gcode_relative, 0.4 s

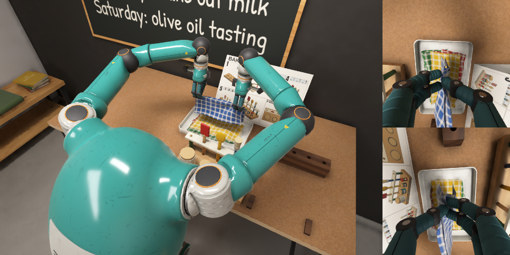R 566 -135 191, 3 0 -100, -100 -4 -3, 0, tips 0 -5 141, 12 8 144, -12 6 146. L 562 57 191, 3 0 -100, 100 3 3, 0, tips 0 1 141, 12 -15 146, -12 -14 146. Base. Camera -192 -331 828, 61 35 -71, 50 -87 0

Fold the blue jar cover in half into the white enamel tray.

T1 G91 G1 X-3.2 Y-0.5 Z0.0 A0.1 B0.5 C0.0 S0.0
T2 G91 G1 X-3.0 Y-0.4 Z0.0 A0.1 B0.5 C0.0 S0.0
